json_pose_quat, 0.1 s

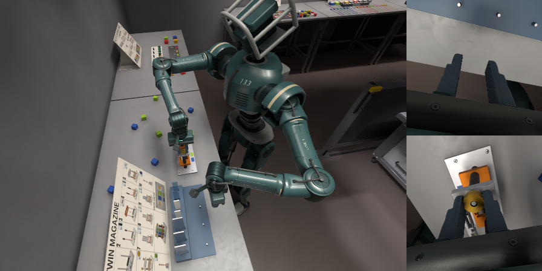R 417 17 156, -2 -1 -100, 92 -39 -2, 24. L 420 302 147, 0 0 -100, -34 -94 0, 32. Base. Camera 626 581 919, -33 -58 -74, -86 51 -1
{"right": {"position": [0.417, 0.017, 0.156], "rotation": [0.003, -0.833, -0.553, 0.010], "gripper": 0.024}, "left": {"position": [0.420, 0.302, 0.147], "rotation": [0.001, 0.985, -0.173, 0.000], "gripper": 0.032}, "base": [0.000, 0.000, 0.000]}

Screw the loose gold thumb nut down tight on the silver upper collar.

{"right": {"position": [0.418, 0.017, 0.156], "rotation": [0.002, -0.942, -0.335, 0.010], "gripper": 0.015}, "left": {"position": [0.420, 0.303, 0.147]}}
